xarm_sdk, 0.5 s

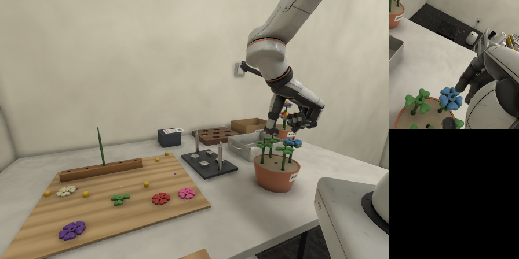R 234 -329 189, 6 -15 -99, -79 -62 5, 32, tips 23 30 158, 23 103 160, 9 62 106, -14 57 93, -30 55 84. Base. Camera 290 298 365, 37 -89 -27, -92 -38 -1
arm.set_servo_cartesian([234.5, -329.4, 189.4, 177.3, -9.0, -51.6])
arm.set_gripper_position(198)
arm.move_thumb(22.7, 29.6, 158.1)
arm.move_index(22.5, 103.4, 159.6)
arm.move_middle(9.0, 61.9, 105.7)
arm.move_ring(-13.8, 57.0, 93.4)
arm.move_little(-30.2, 55.1, 84.4)
base.move(0.0, 0.0, 0.0)

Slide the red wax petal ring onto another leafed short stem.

arm.set_servo_cartesian([334.6, -262.2, 188.5, 177.2, -6.4, -33.5])
arm.set_gripper_position(200)
arm.move_thumb(23.2, 28.7, 157.9)
arm.move_index(22.6, 103.4, 159.6)
arm.move_middle(9.0, 61.4, 105.6)
arm.move_ring(-13.9, 57.1, 93.5)
arm.move_little(-29.8, 55.0, 84.3)
base.move(-0.2, 0.1, 0.0)
